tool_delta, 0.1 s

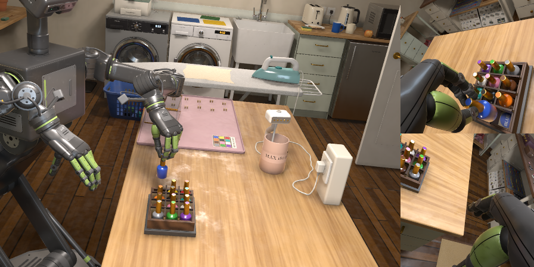R -249 569 930, 1 100 0, 97 0 -24, 96, tips 15 -12 123, 21 106 124, 4 106 125, -13 107 122, -28 104 102. L -45 609 1164, 4 100 -5, -71 7 70, 7, tips 15 -35 124, 24 -58 126, 6 -56 124, -10 -43 56, -22 -42 51. Base. Camera 1626, 4 41 91, 99 -11 0

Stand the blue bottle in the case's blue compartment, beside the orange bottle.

R500500500t500500500 L500501511500500500493t501492498i498507498m500501499r500500500l501500500 B500500500
